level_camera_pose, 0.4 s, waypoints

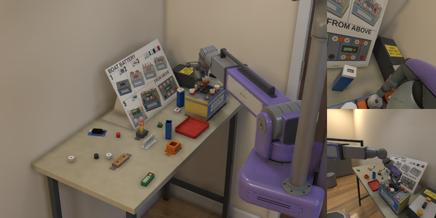R 164 1109 2132, -1 100 0, -16 0 99, 2, tips 14 31 122, 16 64 122, 7 32 72, -8 28 66, -17 31 58. Base. Camera 1245, 0 50 86, 100 0 0
R541777783499600500484500599002t500500500i500500500m500500500r500500500l500500500 B500500500

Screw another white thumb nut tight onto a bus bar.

R541777783501600500571500571000t504511497i501492499m500501499r500501498
